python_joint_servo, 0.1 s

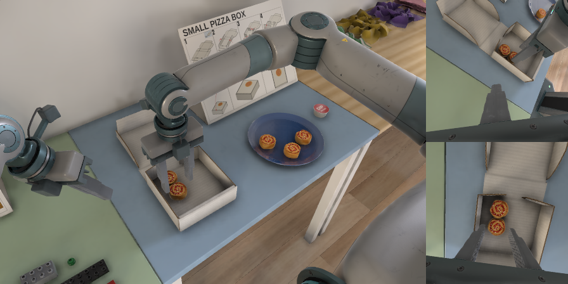R joints 98 -1 -96 92 97 -84 89, 520 139 800, 0 0 -100, 4 -100 0, 55. L joints 81 68 -69 112 111 -82 2, 527 306 863, 2 -47 -88, -68 -65 34, 0. Torso joints 522. Base. Camera 71 332 1421, 59 -39 -71, -54 -84 1
right.servo_j([1.704, -0.016, -1.668, 1.600, 1.699, -1.462, 1.562])
right.gripper.move(0.055)
left.servo_j([1.417, 1.191, -1.213, 1.955, 1.934, -1.434, 0.028])
left.gripper.move(0.000)
torso.move(0.522)
base.move(0.000, 0.000, 0.000)

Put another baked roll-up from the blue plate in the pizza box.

right.servo_j([1.740, 0.080, -1.638, 1.686, 1.732, -1.494, 1.554])
left.servo_j([1.416, 1.190, -1.213, 1.955, 1.933, -1.434, 0.029])
